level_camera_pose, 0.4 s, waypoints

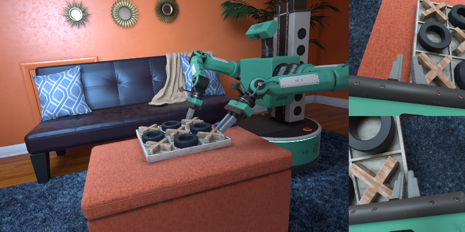R 44 334 1142, -41 90 -13, -28 1 96, 6. L 154 280 796, -74 64 -21, -28 0 96, 17. Camera 788, -2 26 97, 100 9 0
R511583536459590487472501596006 L538570449426564479472500596017

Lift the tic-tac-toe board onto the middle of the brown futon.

R513583542460591488472501596000 L539570452
